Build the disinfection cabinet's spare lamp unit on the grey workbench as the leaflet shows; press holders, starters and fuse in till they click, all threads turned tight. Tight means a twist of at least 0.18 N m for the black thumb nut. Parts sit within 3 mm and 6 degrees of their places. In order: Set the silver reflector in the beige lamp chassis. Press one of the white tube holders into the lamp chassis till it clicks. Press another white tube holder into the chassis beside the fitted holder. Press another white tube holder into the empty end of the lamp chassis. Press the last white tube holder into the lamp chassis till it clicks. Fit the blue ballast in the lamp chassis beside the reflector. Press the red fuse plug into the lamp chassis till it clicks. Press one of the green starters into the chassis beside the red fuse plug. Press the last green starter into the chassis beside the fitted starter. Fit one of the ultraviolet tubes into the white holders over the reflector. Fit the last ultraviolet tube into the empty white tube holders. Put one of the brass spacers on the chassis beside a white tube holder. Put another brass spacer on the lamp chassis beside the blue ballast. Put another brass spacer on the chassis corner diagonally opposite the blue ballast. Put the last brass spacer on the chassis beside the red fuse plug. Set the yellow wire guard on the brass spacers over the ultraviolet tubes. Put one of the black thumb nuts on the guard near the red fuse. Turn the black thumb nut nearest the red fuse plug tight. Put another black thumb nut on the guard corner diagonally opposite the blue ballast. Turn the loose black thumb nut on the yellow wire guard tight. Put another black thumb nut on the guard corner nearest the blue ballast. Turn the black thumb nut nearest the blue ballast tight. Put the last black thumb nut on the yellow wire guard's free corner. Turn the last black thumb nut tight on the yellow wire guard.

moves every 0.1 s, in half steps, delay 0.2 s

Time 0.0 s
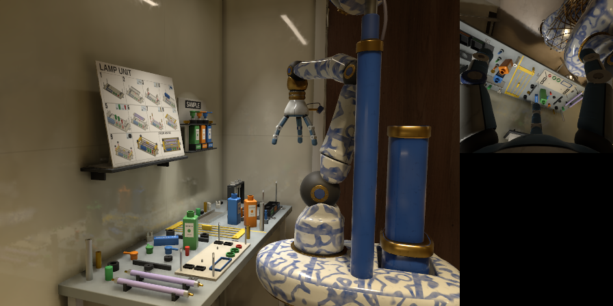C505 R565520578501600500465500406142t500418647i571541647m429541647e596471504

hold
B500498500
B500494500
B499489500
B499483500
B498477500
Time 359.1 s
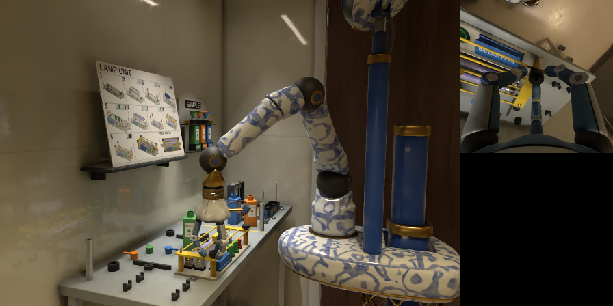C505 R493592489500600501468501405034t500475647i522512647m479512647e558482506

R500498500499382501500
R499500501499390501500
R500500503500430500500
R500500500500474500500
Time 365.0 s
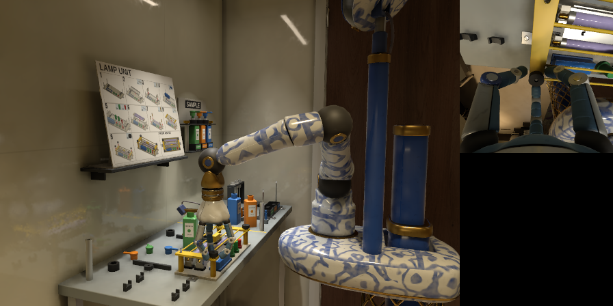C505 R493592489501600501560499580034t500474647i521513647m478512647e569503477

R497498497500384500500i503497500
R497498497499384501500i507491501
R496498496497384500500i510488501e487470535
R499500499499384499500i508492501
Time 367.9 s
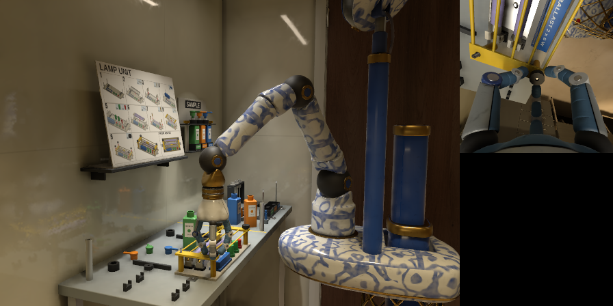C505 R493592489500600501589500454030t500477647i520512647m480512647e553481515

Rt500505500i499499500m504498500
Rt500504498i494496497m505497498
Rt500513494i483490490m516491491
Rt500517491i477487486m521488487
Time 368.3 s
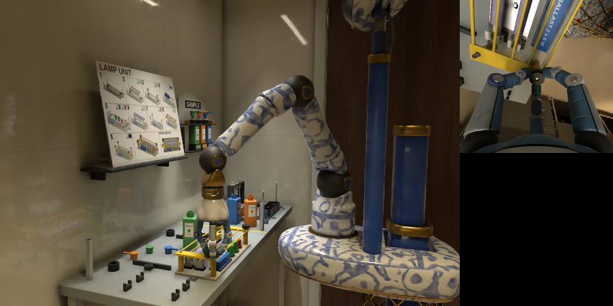C505 R493591489500600501589500454023t500482647i517510647m483510647e553480515

Ri478488487
R501500499500506500500
R501500499500548500500t500515492i479488488
R501500499500594500500e513502479
R500500500500616500500t500518490i476489485m522486485
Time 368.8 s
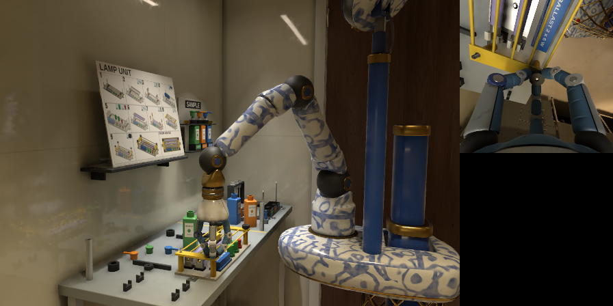C505 R493592489500600501588500452020t500483646i516509646m484509646e553481515

R500500500500620500500t500520489i473488483m524485483e515506470
R500500500500620500500t500522487i470487480m526483481
R501500499500622500500
R500500500500622500500e514510469
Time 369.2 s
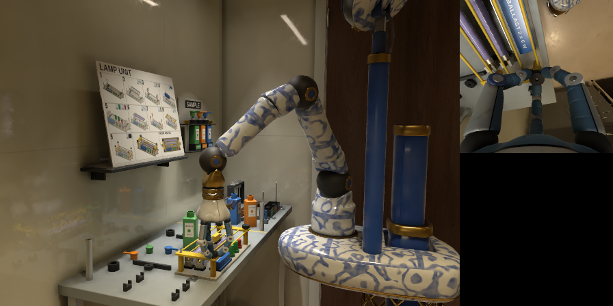C505 R493592489500600501531501405019t500483646i517507646m485510646e556481510

R499500499500622500500i471488481
R499500499500620500500
R499500499501620499500e514516466
R499500499501622499500
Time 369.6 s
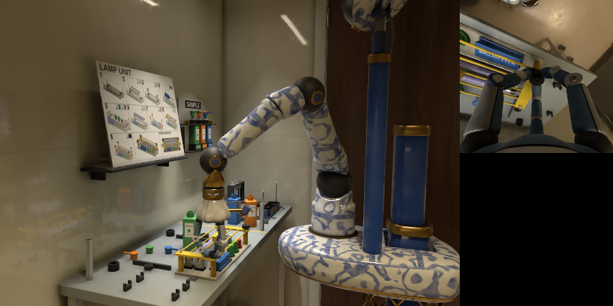C505 R493592489500600501446501416019t500483646i516507646m485509646e559483504

R500500500500622500500
R499500501500620500500e515520462
R499502501501620499500i470489481m526483481
R499502501503610500500
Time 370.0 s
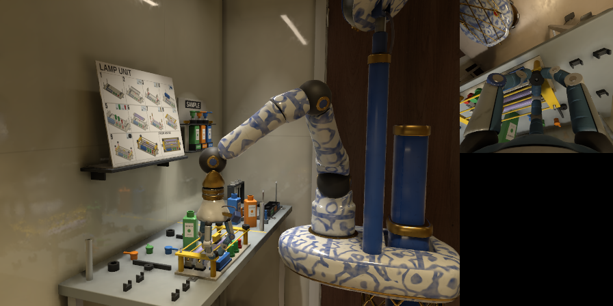C505 R493592489500600501401501487019t500483646i516507646m485509646e562486497

R499500501501598501500
R499500501500582500500e510520473
R499502501500572500500i469491481m525481481
R499502501500562500500
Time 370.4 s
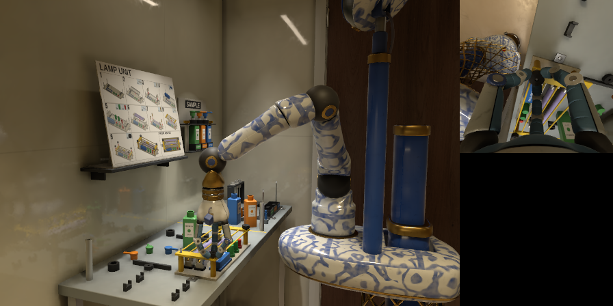C505 R493592489500600501422500562019t500483646i516507646m485510646e565490490

R499500501501556499500t500521489i468494481m523478481
R499502501501550499500
R500502503500546500500i466496481m522476481
R500502503500540500500
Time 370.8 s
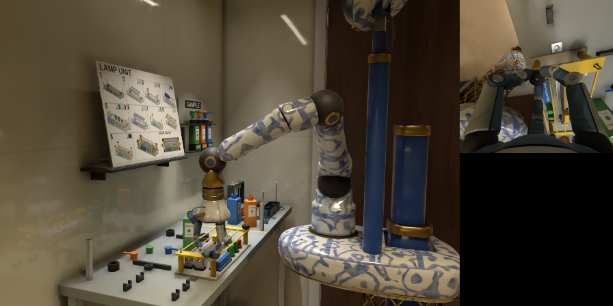C505 R493592489501600501458500591019t500484645i517504646m487512646e566494486

R500502503500536500500i466498480m521474480e504514484
R500502503501532499500
R500502503501530499500t501520488i465499481m520473480
R500502503500526500500
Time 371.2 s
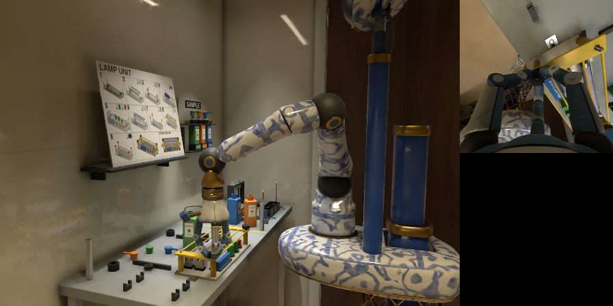C505 R493592489500600500486500599019t500484646i517504646m487513646e567496483

R501502501500522500500t501520488i466500481m521473480
R501502501500514500500
Rt501520489i465501481m520472480
hold
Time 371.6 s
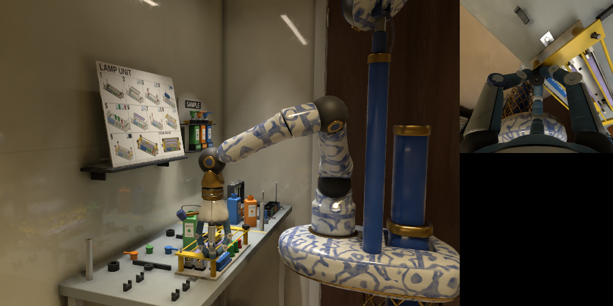C505 R493592489500600500504500600019t500484645i517504646m486512646e568498482

Rt501520489i465502481m520471479
R503500503501504499500
R503500503501514499500
R503502503500524500500
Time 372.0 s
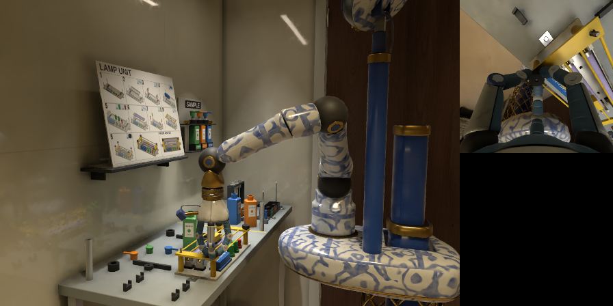C505 R493592489500600501506499600019t500484645i517505646m486512646e568498481

R503502503500530500500t501520489i465503481m520470479
R503502503500530500500
R501502501500528500500t501520489m519469479
R501502501500522500500t501520489
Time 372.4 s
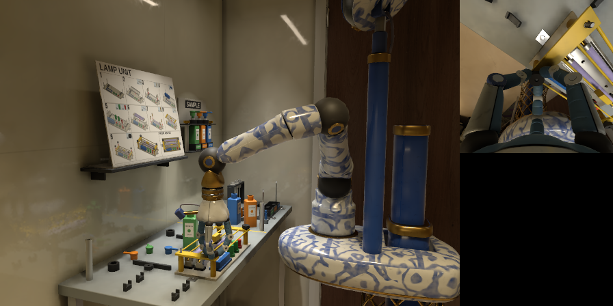C505 R493592489500600501522499598019t500484645i517505646m486512646e568499481

R501502501501514499500t501520488m519468478
Rt501521488
Rt501521488
Rt501522488i475491485m518469479
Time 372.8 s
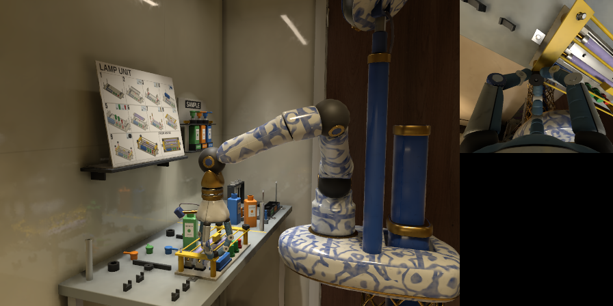C505 R493592489501600501534499594019t500482646i513510645m486511646e568500480

Rt501517492i497494498m516478485
R499500507t500502499i510503507m504506500
Rt500494502i513509509m495519508
Rt500494502i512509508m494519508
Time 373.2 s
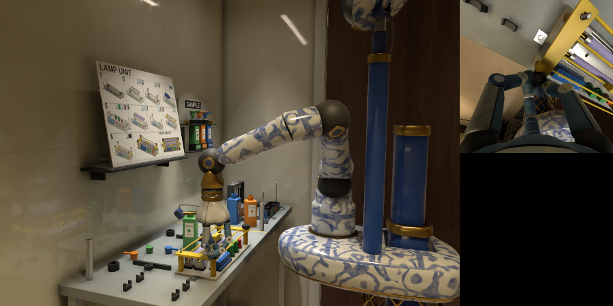C505 R493592488501600501534499594013t500487644i487509632m490489637e568500479

R500502508500500500500t500495501i511509507m494517507
Rt500497499i511508506m496515505
Rt500497499i513509506m495516504
Ri514510507m496517503
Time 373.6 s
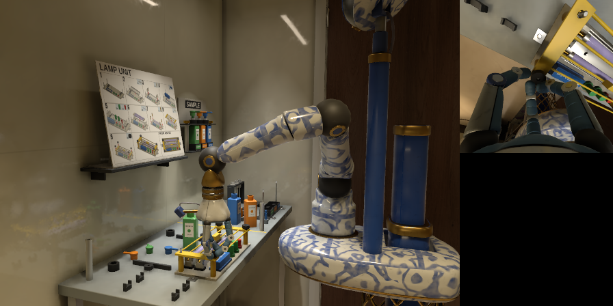C505 R493591488500600500535499594018t500480646i493513635m484496642e569500480

Ri516511509m497510501
Rt500498501i517511510m501505500
Ri518512510m502500500
R499504501i519513511
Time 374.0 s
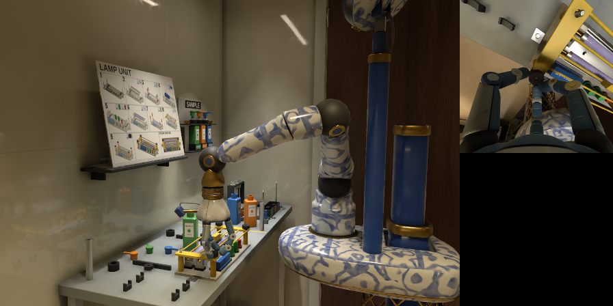C505 R493591489500600501535499594026t500478645i497515635m480514646e569500480

R499500501i520513511
R500490503i520513511
R497480503i517508508e503496503
R487466504500490500500t500499500i504493501m498499500e496494507
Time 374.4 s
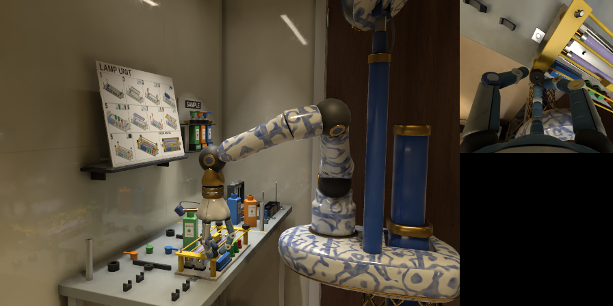C505 R493590489500600501535499594032t500477646i509524643m482513646e569500480

R469464509500480500500i500489499
R438478520500462500500i500489499m497499501
R411498530500446500500i503491500m498500501
R393512537500432503500
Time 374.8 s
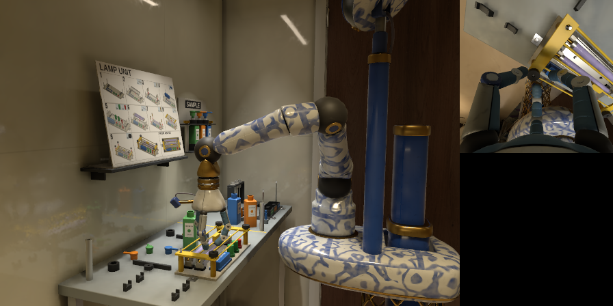C505 R489584490500600501526499597033t500476646i518520646m480512646e567498481

R386518541499424504500e400534538
R387526543499422504500i501499500e398544543
R393536543499428501500e398552548
R405542538499438501500
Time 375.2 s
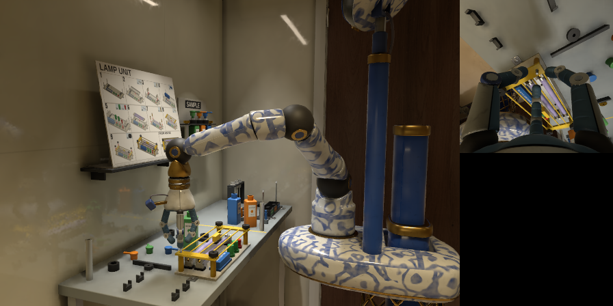C505 R466587498500600502476498597033t500476646i521513646m479512646e548503488

R422544533497452500500
R452546520499470501500
R476544510499484501500
R493526501
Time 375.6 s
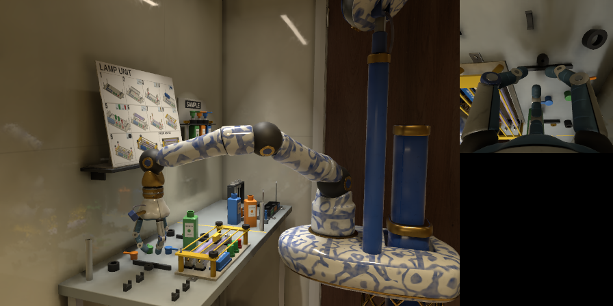C505 R448596506501600501440500580033t500476646i521513646m479512646e529514498

hold
hold
R500500500
hold
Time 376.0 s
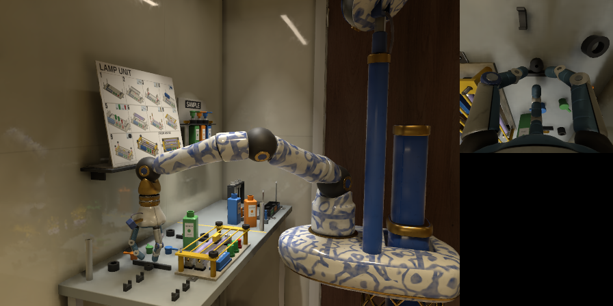C505 R447600506501600501436500577033t500476646i521513646m479512646e525518500

R500500500
R500500497
hold
hold
hold
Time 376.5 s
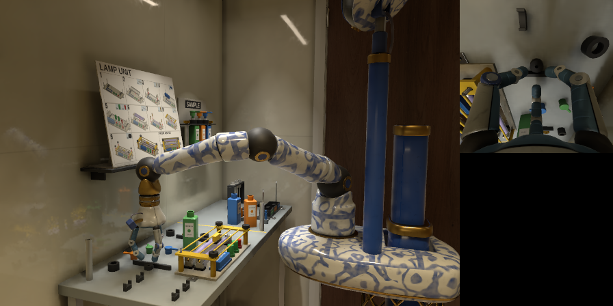C505 R446601506501600501436500577033t500476646i521513646m479512646e525518500

R500516500t500497500i503501500m497501500
R499530501501500501500
R499532501
R500526500
R501514501
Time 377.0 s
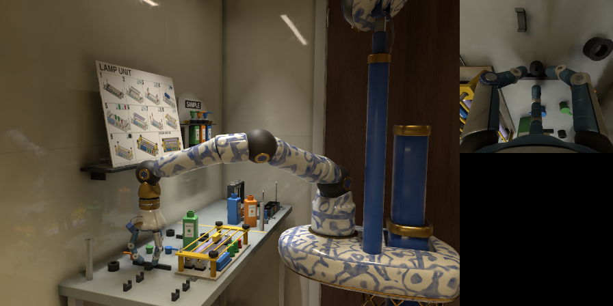C505 R446604506500600501436499577037t500474646i523514646m477513647e525520500

R501506501
hold
hold
Rt500502500i498499500m502499500
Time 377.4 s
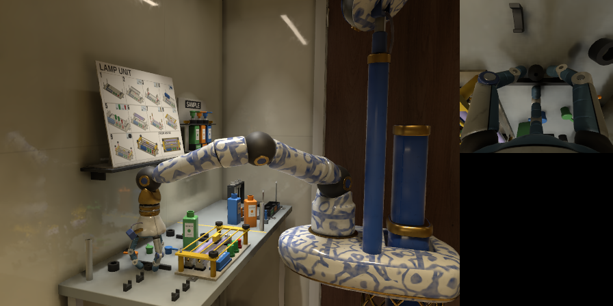C505 R446607506500600501436499577039t500473646i524514646m476513647e524521499

Rt500507500i493496500m504498500
Rt500509500i492495500m504498500
Rt500504500i496497500m504498500
Rt500499500i501500500m504498500
R500500500m504498500
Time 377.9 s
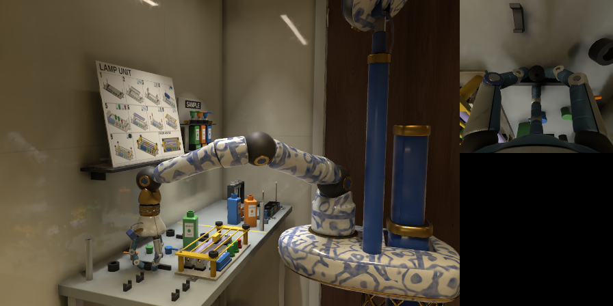C505 R446607506500600501436499577030t500478647i519512647m479512647e524521499

Rt500504499i496497499m502499499
Rt500509497i490493496m508496496
Rt500509497i489493495m508495495
Rt500509496i489492494m510495495
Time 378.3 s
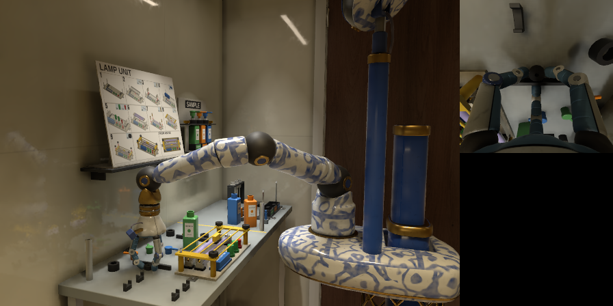C505 R446607506500600501436499577028t500478647i519512647m482510647e524521499

Rt500510496i490490494m510494495
R500496500t500511496i489489494m512494495
R500494500t500512495i488487493m513493493
R499488499m514493493
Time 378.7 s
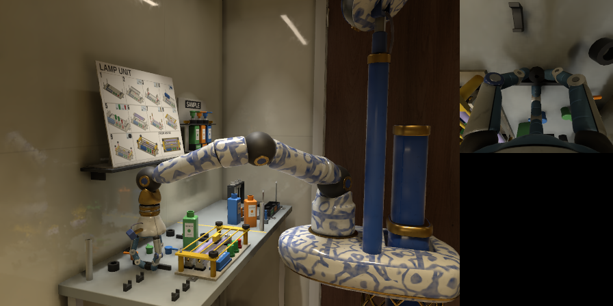C505 R446607506500600501436499577024t500480646i516513646m483509645e524521500

R500484497t500513494
R501482499
R501482499i490486493
Ri490485492m509495495
